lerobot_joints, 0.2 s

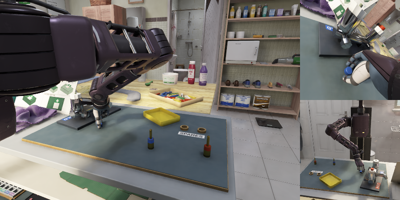R joints 91 22 -122 98 43 -39 77, 520 21 824, -1 3 -100, 86 50 1, 28, tips 12 20 104, 21 60 105, 5 61 105, -8 35 50, -18 34 45. Torso joints 636. Base. Camera -114 -383 1155, 92 26 -30, 27 -96 -1
{"j1.pos": 91.0, "j2.pos": 21.8, "j3.pos": -121.7, "j4.pos": 98.1, "j5.pos": 42.9, "j6.pos": -38.7, "j7.pos": 77.3, "grip.pos": 35, "thumb_x.pos": 12.1, "thumb_y.pos": 20.0, "thumb_z.pos": 104.3, "index_x.pos": 21.3, "index_y.pos": 59.9, "index_z.pos": 105.3, "middle_x.pos": 5.2, "middle_y.pos": 61.2, "middle_z.pos": 105.0, "ring_x.pos": -8.1, "ring_y.pos": 35.1, "ring_z.pos": 49.6, "little_x.pos": -18.3, "little_y.pos": 34.0, "little_z.pos": 44.7, "t1.pos": 636.4, "forward.pos": 0.0, "left.pos": 0.0, "turn_left.pos": 0.0}

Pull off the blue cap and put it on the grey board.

{"j1.pos": 91.0, "j2.pos": 21.7, "j3.pos": -121.8, "j4.pos": 98.0, "j5.pos": 42.9, "j6.pos": -38.6, "j7.pos": 77.2, "grip.pos": 43, "thumb_x.pos": 12.7, "thumb_y.pos": 17.2, "thumb_z.pos": 103.9, "index_x.pos": 20.3, "index_y.pos": 62.9, "index_z.pos": 105.3, "middle_x.pos": 5.6, "middle_y.pos": 63.7, "middle_z.pos": 105.0, "ring_x.pos": -8.1, "ring_y.pos": 35.1, "ring_z.pos": 52.6, "little_x.pos": -18.3, "little_y.pos": 33.0, "little_z.pos": 46.7, "t1.pos": 636.3, "forward.pos": 0.0, "left.pos": 0.0, "turn_left.pos": 0.0}
